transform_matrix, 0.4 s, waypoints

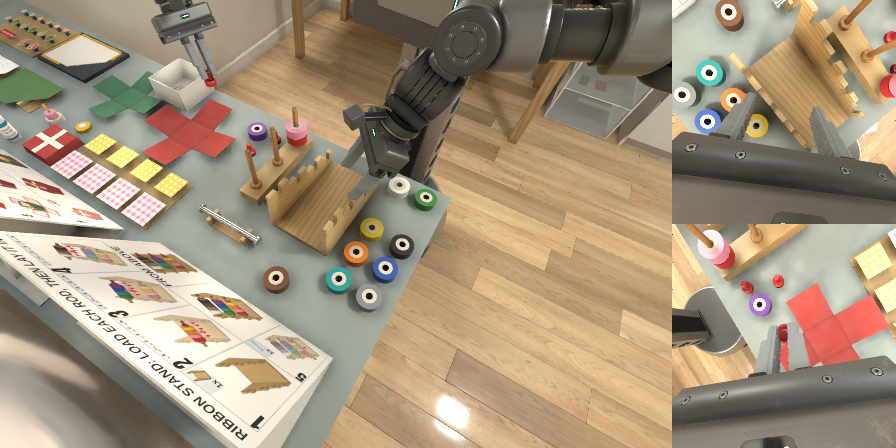R 505 -308 983, 12 44 -89, 97 -26 0, 11. L 551 110 966, 31 -33 -89, -73 -68 0, 66. Camera 903 304 1437, -45 -29 -84, -58 81 3
right matrix: 0.229 0.966 0.119 0.505 0.858 -0.258 0.443 -0.308 0.459 0.001 -0.888 0.983; gripper: 0.011
left matrix: 0.607 -0.731 0.311 0.551 -0.650 -0.682 -0.335 0.110 0.457 0.001 -0.890 0.966; gripper: 0.066

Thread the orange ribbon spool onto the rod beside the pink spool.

right matrix: 0.238 0.963 0.123 0.506 0.857 -0.268 0.441 -0.309 0.457 0.001 -0.889 0.982; gripper: 0.000
left matrix: 0.611 -0.727 0.314 0.601 -0.648 -0.686 -0.331 0.176 0.456 -0.001 -0.890 0.913
